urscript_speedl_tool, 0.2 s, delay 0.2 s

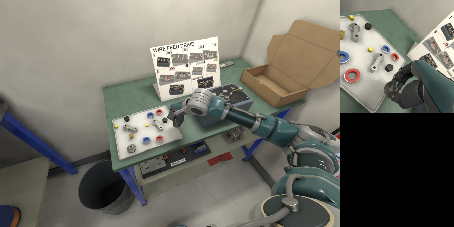R 32 519 424, 1 100 -1, -52 1 85, 10, tips 15 32 124, 25 59 126, 6 56 124, -9 40 58, -21 40 52. Camera 1441, 0 74 67, 100 0 0

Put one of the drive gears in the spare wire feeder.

speedl(in_tool([-0.177, -0.019, -0.136, 0.00, 0.00, 0.00]), a=5)
rq_move(255)
set_thumb([0.000, 0.000, 0.000])
set_index([-0.003, -0.006, 0.000])
set_middle([0.000, 0.000, 0.000])
set_ring([-0.001, 0.007, -0.003])
set_little([-0.002, 0.005, -0.005])
